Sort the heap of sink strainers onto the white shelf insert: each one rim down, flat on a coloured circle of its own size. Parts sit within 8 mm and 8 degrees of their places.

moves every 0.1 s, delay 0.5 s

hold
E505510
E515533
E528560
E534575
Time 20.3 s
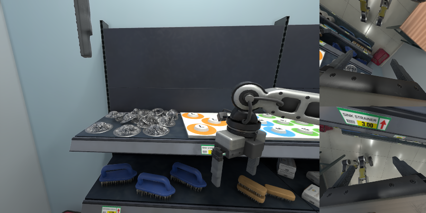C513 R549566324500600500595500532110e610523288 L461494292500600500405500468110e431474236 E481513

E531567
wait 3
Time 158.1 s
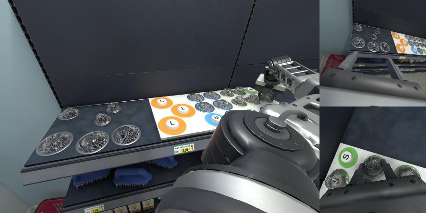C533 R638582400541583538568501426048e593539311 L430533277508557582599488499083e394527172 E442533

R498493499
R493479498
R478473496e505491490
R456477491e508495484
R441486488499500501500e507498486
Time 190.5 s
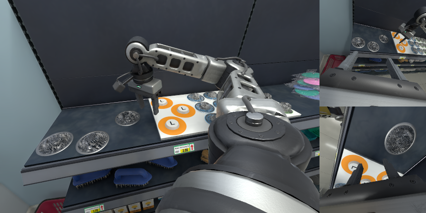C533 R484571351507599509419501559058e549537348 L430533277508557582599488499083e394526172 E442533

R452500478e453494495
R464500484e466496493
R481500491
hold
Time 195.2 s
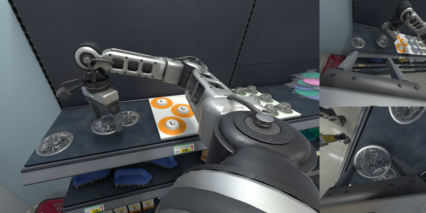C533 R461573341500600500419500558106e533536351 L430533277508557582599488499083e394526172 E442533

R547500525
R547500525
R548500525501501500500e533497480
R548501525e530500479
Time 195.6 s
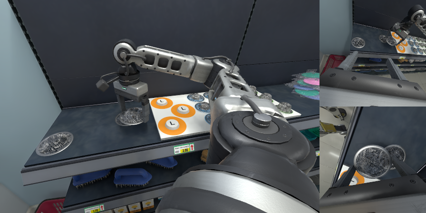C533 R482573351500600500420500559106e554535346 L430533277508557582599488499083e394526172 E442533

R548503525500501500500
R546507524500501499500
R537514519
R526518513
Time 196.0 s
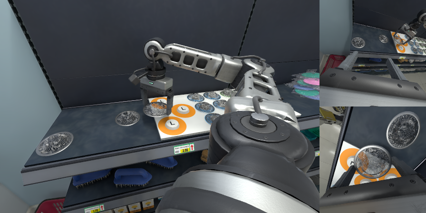C533 R502573362501600500420501560106e570533337 L430533277508557582599488499083e394526172 E442533

R513513507
hold
hold
hold
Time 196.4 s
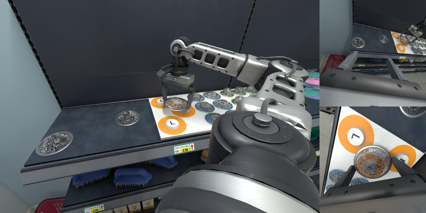C533 R522575372501600500421500561106e580532329 L430533277508557582599488499083e394526172 E442533

hold
R499506500
R499511499
R500513499
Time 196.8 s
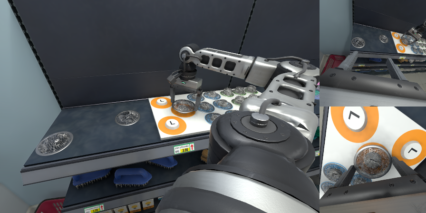C533 R527579375501600500421501561106e581531328 L430533277508557582599488499083e394526172 E442533

R500511500
hold
R500502500
hold
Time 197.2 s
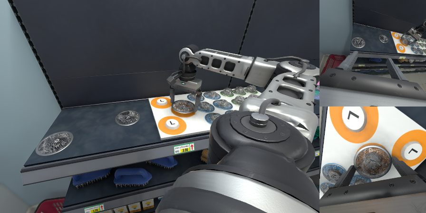C533 R527582374501600500421501561106e581531328 L430533277508557582599488499083e394526172 E442533

hold
R500500500500500500510
hold
R500497500
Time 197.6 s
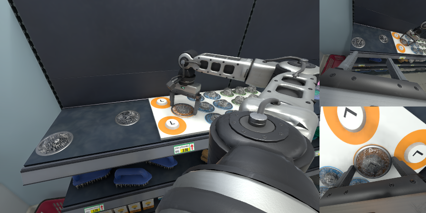C533 R527585374501600500421500561106e581531327 L430533277508557582599488499083e394526172 E442533

R497485499
R490473496
R470472488
R451478481
R440487478
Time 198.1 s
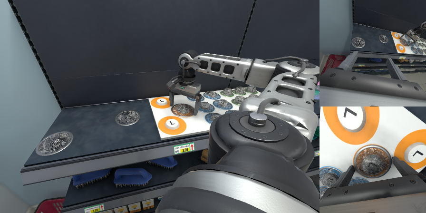C533 R527584374501600500421500561110e581531327 L430533277508557582599488499083e394526172 E442533

R438494476500499500500
R437498475
R437499475
R437500476499499501500e447502521 Le500500499
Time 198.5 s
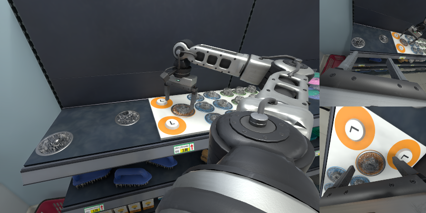C533 R515574370501600501421500561110e575532333 L429533277508557582599488499083e394526172 E442533

R437500476
R437498476
R438499475
R437499475500499501500
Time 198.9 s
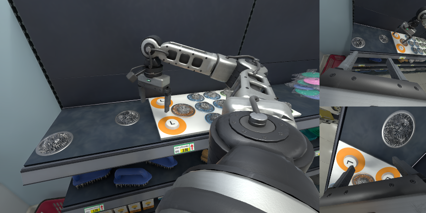C533 R488572360501600501420500560110e556535345 L430533277508557582599488499083e394526172 E442533

R437499475
R437499476
R437499476500499501500
R437499476
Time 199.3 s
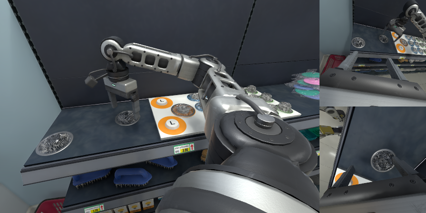C533 R461572350501600500420501560110e530535351 L430533277508557582599488499083e394526172 E442533

R439499476
R448499480
R461499485
R478500493
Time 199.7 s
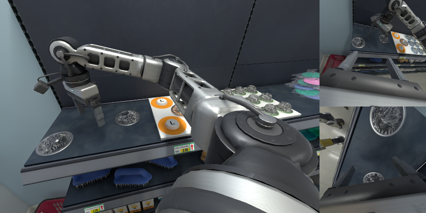C533 R434571339501600500419501559110e503534347 L430533277508557582599488499083e394526172 E442533

hold
R500500501
R501500500500499500500
R500500500
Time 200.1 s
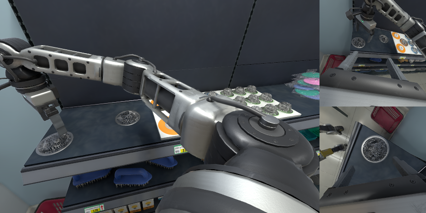C533 R412571331501600500419501559110e482532336 L430533277508557582599488499083e394526172 E442533

hold
R500501501
R500506500
R500513500
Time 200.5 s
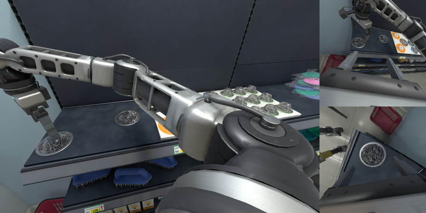C533 R410571330500600500419500558110e480532335 L430533277508557582599488499083e394526172 E442533

R500519500
R501523501
R501525501
R500523500
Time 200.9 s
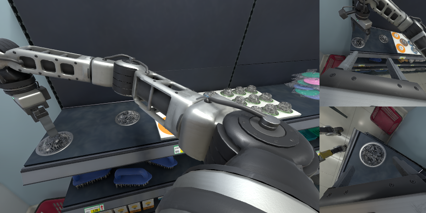C533 R410572330500600500418500558110e480532335 L430533277508557582599488499083e394526172 E442533

R499518500
R500512500
hold
R500501500
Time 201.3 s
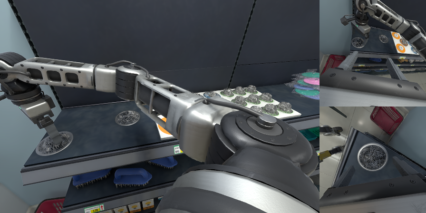C533 R410581330500600500418500558110e481537336 L430533277508557582599488499083e394526172 E442533

hold
hold
R500501499
R500502499
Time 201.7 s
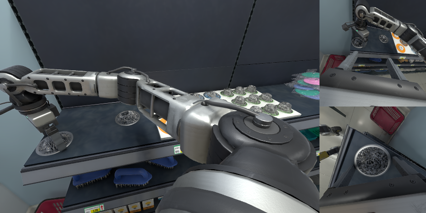C533 R410586330500600500418500558110e481539336 L430533277508557582599488499083e394526172 E442533

R500503499
R500504500
R500504500
R500504500
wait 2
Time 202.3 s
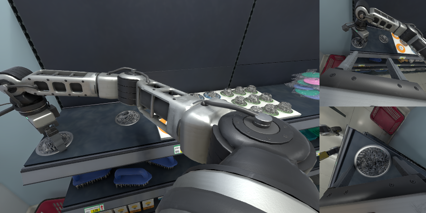C533 R410587330500600500418500558110e481540336 L430533277508557582599488499083e394526172 E442533

R500503500500500500489
hold
hold
hold
R500503500500500500493
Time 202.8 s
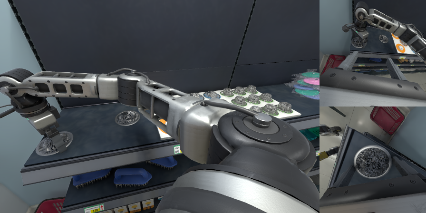C533 R410588330500600500418500558110e481540336 L430533277508557582599488499083e394526172 E442533

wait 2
R501488501
R506473502
R524464505
R544467508
R558478512500501500500
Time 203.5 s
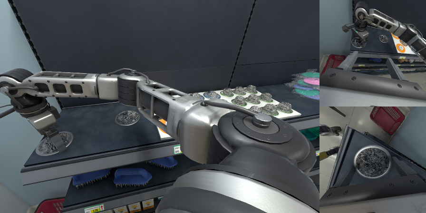C533 R410588330500600500418500558106e481540336 L430533277508557582599488499083e394526172 E442533

R564490513
R567498513499501499500
R567500513e564498516
R567500513e566497509
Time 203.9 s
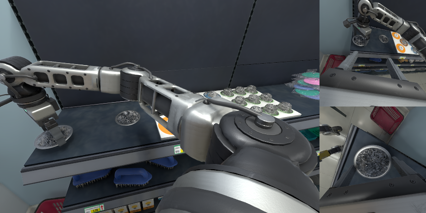C533 R417577332500600501418499558106e490535342 L430533277508557582599488499083e394526172 E442533

R567500512500501499500
R567500512
R567500513499501499500
R567500514499501499500
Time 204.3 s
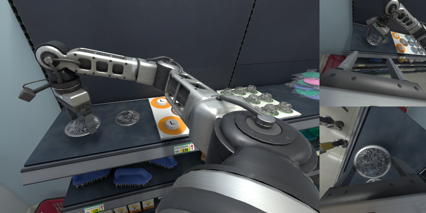C533 R444573337499600500419499559106e516536350 L430533277508557582599488499083e394526172 E442533

R567501513
R566504513500501499500
R563507512
R549514509
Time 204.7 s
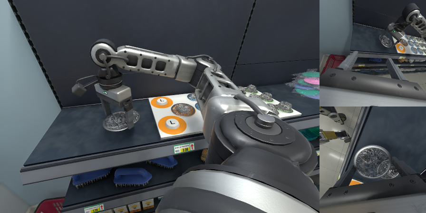C533 R472572342500600501420499560106e545535349 L430532277508557582599488499083e394526172 E442533

R533518506
R517513504
hold
hold
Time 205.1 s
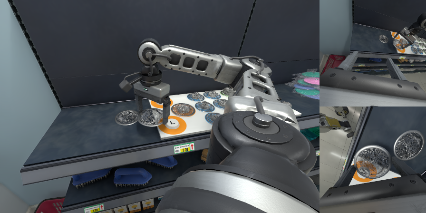C533 R500573347500600500421500561106e573532335 L430532277508557582599488499083e394526172 E442533

R499500500
R499501500
R499506500
R499512500
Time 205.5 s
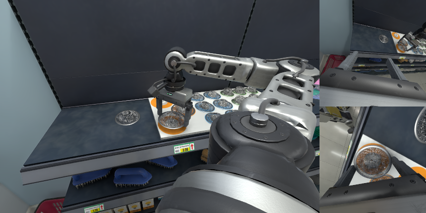C533 R512579349501600500421501561106e581531328 L429532277508557582599488499083e394526172 E442533

R500513500
R500511500
R500506500
R500502500
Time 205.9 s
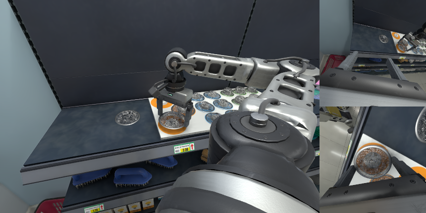C533 R512579349501600500421500561106e580531328 L430532277508557582599488499083e394526172 E442533

hold
hold
R500500500500500500510
hold
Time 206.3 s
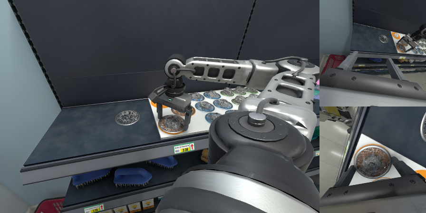C533 R512584349501600500421501561106e581531328 L430532277508557582599488499083e394526172 E442533

hold
hold
R498492501
R495478501
R484472503502498499500
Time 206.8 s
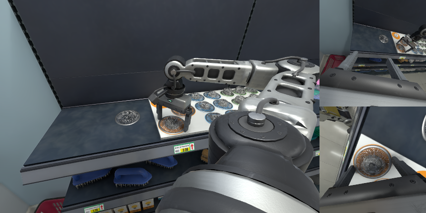C533 R512584349501600500421501561110e581531328 L430532277508557582599488499083e394526172 E442533

R467475506506494498500
R457483509510491497500
R455491510513489496500
R456496510514488494500e449506527
R456497510514488494500e447504523
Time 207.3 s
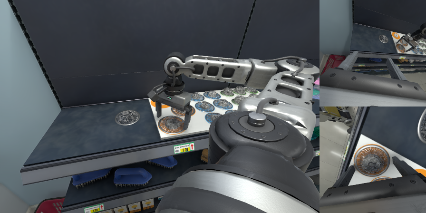C533 R510578350501600500421500561110e578531331 L430532277508557582599488499083e394526172 E442533

R456498510514488493500e448503518 Le500499498
R456499510514487493500 Le500503502
R457498509511489494500
R460499507508493495500e457494504 Le500501502
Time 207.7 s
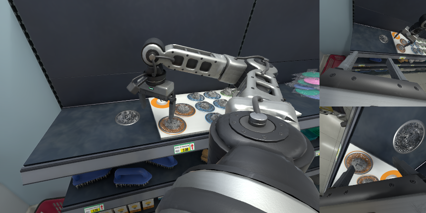C533 R493572353505599516413497549110e558534344 L430532277508557582599488499083e394525172 E442533

R470499505505496497500e471491502
R486498503e487493500
hold
hold
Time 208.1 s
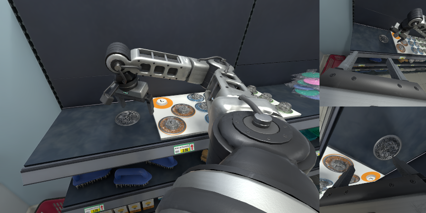C533 R474572358510592537405498531110e535536351 L430533277508557582599488499083e394526172 E442533

hold
R501506502
R502512506
R504518509
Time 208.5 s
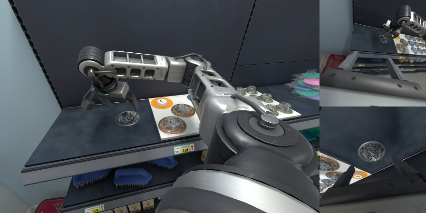C533 R464571360512590542404500527110e527533351 L430533277508557582599488499083e394527172 E442533

R504521510
R503522510
R502520510
R502515508
